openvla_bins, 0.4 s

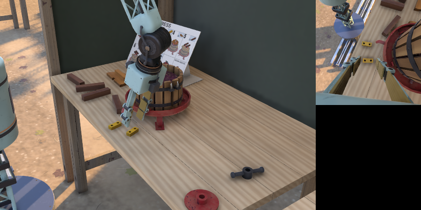R -92 46 1386, -25 74 63, 69 -33 65, 63. Camera 1531, 0 -88 -47

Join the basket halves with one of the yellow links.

128 134 131 133 111 121 91
